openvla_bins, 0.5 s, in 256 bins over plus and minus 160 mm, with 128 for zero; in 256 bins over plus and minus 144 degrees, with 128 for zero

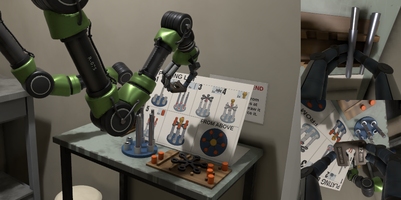R 93 -52 1211, -22 84 50, -86 8 -50, 57, tips 0 -38 145, 12 37 146, -12 37 146. L -65 71 1572, 6 92 38, 57 -34 74, 8, tips 0 13 144, 12 -13 147, -12 -13 147. Camera 1389, 3 -96 -28

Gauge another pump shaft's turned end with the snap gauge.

128 128 128 128 128 128 87 128 128 128 128 128 128 128 128 128 121 117 107 108 105 123 0 128 128 128 128 128 128 128 128 128
